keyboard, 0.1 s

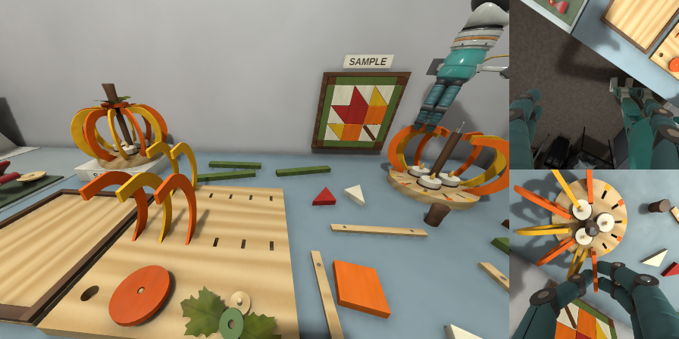R 412 99 410, -8 100 2, -75 -5 -66, 0, tips 0 -7 145, 12 9 146, -12 9 146. L -417 -81 -76, 0 100 0, 90 0 43, 126, tips 0 75 145, 12 -74 147, -12 -74 147. Base. Head -25 29. Camera 235, 0 48 88, 100 0 0

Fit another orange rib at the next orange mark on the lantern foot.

R> f4
